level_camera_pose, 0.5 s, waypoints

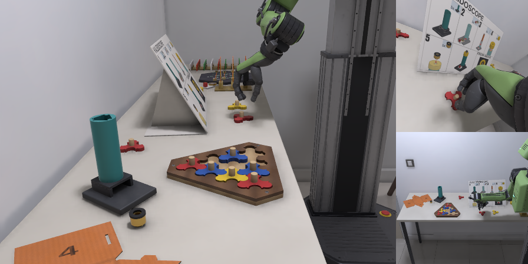R 137 265 1001, -3 100 -1, -78 -2 62, 23, tips 15 28 124, 24 66 125, 6 66 125, -10 40 66. Base. Camera 344, -1 35 94, 100 4 0
R534566500497600499422498562023t500500500i500500500m500500500r500500500 B500500500

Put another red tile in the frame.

R534566500497600500422498562023 B485500500
